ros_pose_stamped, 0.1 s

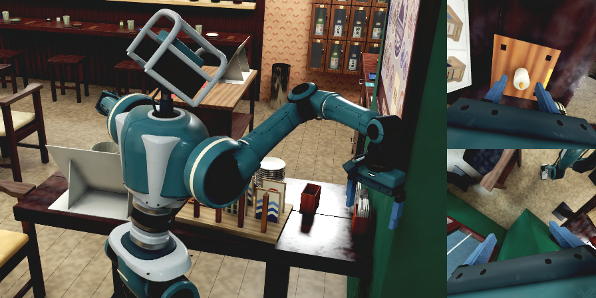R 257 -524 1202, 0 0 -100, 0 100 0, 110. L 360 630 843, 0 0 -100, 79 62 0, 58. Base. Camera -639 -1062 1800, 58 70 -41, 78 -63 3
right_pose: {position: {x: 0.2569, y: -0.5241, z: 1.2020}, orientation: {x: 0.000, y: 1.000, z: 0.000, w: 0.001}}
right_gripper: {position: 0.1100}
left_pose: {position: {x: 0.3600, y: 0.6304, z: 0.8432}, orientation: {x: 0.437, y: 0.900, z: 0.002, w: 0.000}}
left_gripper: {position: 0.0583}
base: {forward: 0.0000, left: 0.0000, turn_left: 0.000}

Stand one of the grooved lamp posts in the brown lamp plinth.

right_pose: {position: {x: 0.2568, y: -0.5242, z: 1.2019}, orientation: {x: 0.000, y: 1.000, z: 0.000, w: 0.002}}
left_pose: {position: {x: 0.3600, y: 0.6303, z: 0.8898}, orientation: {x: 0.437, y: 0.899, z: 0.004, w: 0.002}}
base: {forward: -0.0003, left: 0.0000, turn_left: 0.000}
